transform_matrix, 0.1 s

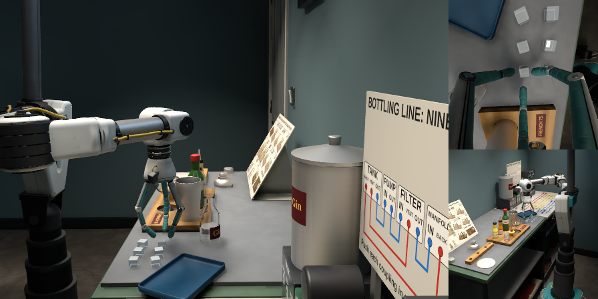R 429 -239 55, 0 0 -100, -84 54 0, 37, tips 0 -25 199, 21 12 199, -21 13 199. Base. Camera 615 -1276 481, -2 98 -19, 100 2 -2
matrix: -0.539 -0.842 0.000 0.429 -0.842 0.539 -0.001 -0.239 0.001 0.000 -1.000 0.055; gripper: 0.037; thumb: 0.000 -0.025 0.199; index: 0.021 0.012 0.199; middle: -0.021 0.013 0.199
base: 0.000 0.000 0.000

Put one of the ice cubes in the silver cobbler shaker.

matrix: -0.479 -0.878 -0.001 0.428 -0.878 0.479 0.000 -0.239 0.001 0.001 -1.000 0.051; index: 0.022 0.012 0.199
